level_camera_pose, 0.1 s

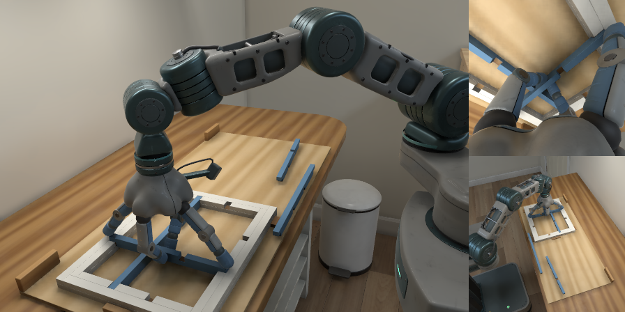R -136 446 563, 0 100 -3, -40 -3 -92, 5, tips 0 -12 156, 118 0 143, 0 12 157, -121 0 141. Camera 481, -1 43 90, 100 3 0
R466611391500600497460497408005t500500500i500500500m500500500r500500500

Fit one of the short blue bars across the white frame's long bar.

R466612391500600497460497408000t500528479i493500505m500459464r506500505
